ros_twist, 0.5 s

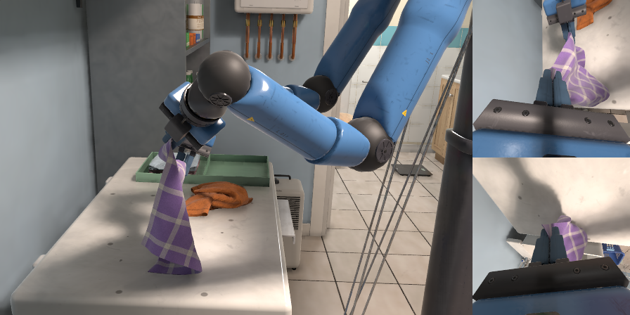R 593 164 149, 31 38 -87, -94 0 -33, 6. L 571 323 286, 43 -69 -58, -69 16 -70, 6. Base. Camera 435 1149 502, 3 -96 -29, -100 -4 2

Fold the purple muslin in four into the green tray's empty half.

right_twist: {linear: {x: 0.047, y: -0.049, z: 0.072}, angular: {x: -0.38, y: -0.23, z: 0.02}}
right_gripper: {position: 0.000}
left_twist: {linear: {x: 0.032, y: 0.014, z: -0.003}, angular: {x: -0.23, y: 0.06, z: 0.04}}
left_gripper: {position: 0.000}
cmd_vel: {linear: {x: 0.000, y: 0.000}, angular: {z: 0.000}}
